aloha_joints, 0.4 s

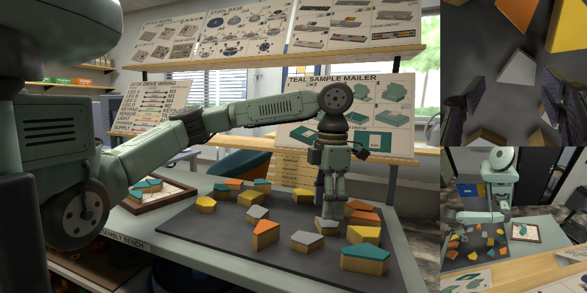R joints -4 106 80 89 74 100 -26, 618 -363 72, 0 0 -100, -88 -47 0, 67. Torso joints 582. Base. Camera 11 -396 310, 87 45 -18, 46 -89 1
[-0.064, 1.846, 1.390, 1.550, 1.292, 1.754, -0.457, 0.55, 0.582, 0.000, 0.000, 0.000]

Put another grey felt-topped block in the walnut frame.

[-0.080, 1.834, 1.395, 1.592, 1.307, 1.732, -0.463, 0.55, 0.582, 0.000, 0.000, 0.000]
